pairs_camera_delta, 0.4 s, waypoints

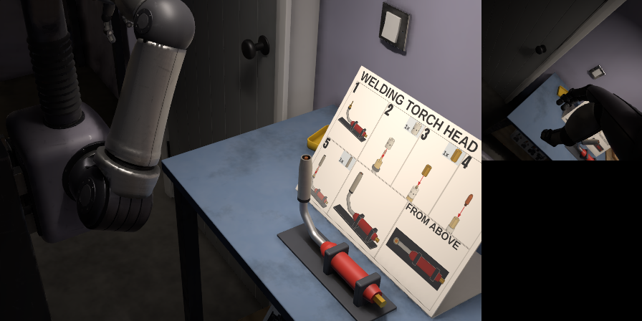R -224 -249 1296, 1 81 59, 87 -30 40, 46, tips 13 9 105, 20 68 105, 5 68 105, -9 34 56. Base. Camera 894, -1 -81 -58

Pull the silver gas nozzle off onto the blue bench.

position x=+101 y=+60 z=-34 rotation rx=-0.4 ry=+0.1 rz=+0.0 grip=-10 thumb thumb_x=+0 thumb_y=+4 thumb_z=+0 index index_x=+0 index_y=-3 index_z=+0 middle middle_x=+0 middle_y=-3 middle_z=+0 ring ring_x=+0 ring_y=+0 ring_z=-1 | base forward=+0 left=+0 turn_left=+0.0
